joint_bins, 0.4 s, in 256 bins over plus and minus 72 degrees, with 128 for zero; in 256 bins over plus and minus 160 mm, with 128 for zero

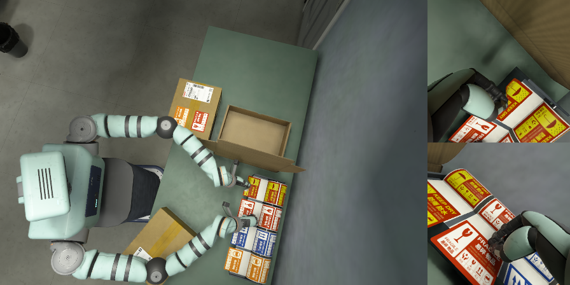R joints 80 29 -61 55 56 -60 77, 738 -92 81, 22 14 -97, 97 -9 20, 0, tips 12 35 102, 19 41 105, 3 38 102. L joints 89 27 -75 56 84 -65 -123, 726 46 94, 91 -24 -33, 32 -8 94, 0, tips 13 -35 101, 17 -41 103, 4 -38 102. Torso joints 232. Base. Camera 576 -6 1270, -1 20 -98, 100 3 -1

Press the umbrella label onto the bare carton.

128 128 128 127 128 128 128 0 132 148 117 126 114 121 129 120 124 129 128 129 127 129 127 127 0 125 141 138 129 117 136 128 123 132 128 128 128 128
